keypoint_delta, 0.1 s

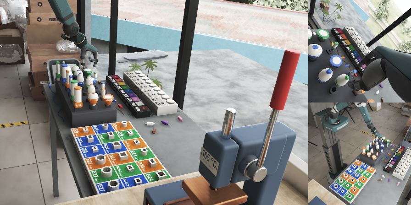R -285 546 1549, 0 100 0, 72 0 69, 29, tips 15 16 124, 16 77 125, 6 43 74. Base. Camera 787, 4 42 90, 100 -10 0

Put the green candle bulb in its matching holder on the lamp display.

R501525500497499498504499503t500500500i500500500m500500501
